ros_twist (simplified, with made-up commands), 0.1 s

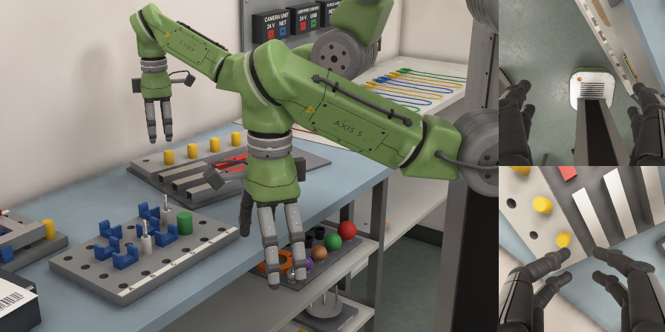R 442 -554 117, -1 2 -100, 6 100 2, 28, tips 18 -22 147, 18 22 146, -18 22 147, -18 -22 146. L 373 108 154, 0 0 -100, 0 -100 0, 126, tips 18 74 147, 18 -74 147, -18 -74 147, -18 74 147. Base. Camera 603 868 606, -24 -90 -38, -96 26 -2

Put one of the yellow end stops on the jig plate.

right_twist: {linear: {x: -0.010, y: -0.107, z: -0.097}, angular: {x: 0.01, y: 0.02, z: -0.19}}
right_gripper: {position: 0.027}
right_thumb: {thumb_x: 0.000, thumb_y: 0.000, thumb_z: 0.000}
right_index: {index_x: 0.000, index_y: 0.000, index_z: 0.000}
right_middle: {middle_x: 0.000, middle_y: 0.000, middle_z: 0.000}
right_ring: {ring_x: 0.000, ring_y: 0.000, ring_z: 0.000}
left_twist: {linear: {x: 0.000, y: 0.000, z: 0.000}, angular: {x: 0.00, y: 0.00, z: 0.00}}
left_gripper: {position: 0.126}
left_thumb: {thumb_x: 0.000, thumb_y: 0.000, thumb_z: 0.000}
left_index: {index_x: 0.000, index_y: 0.000, index_z: 0.000}
left_middle: {middle_x: 0.000, middle_y: 0.000, middle_z: 0.000}
left_ring: {ring_x: 0.000, ring_y: 0.000, ring_z: 0.000}
cmd_vel: {linear: {x: 0.000, y: 0.000}, angular: {z: 0.00}}
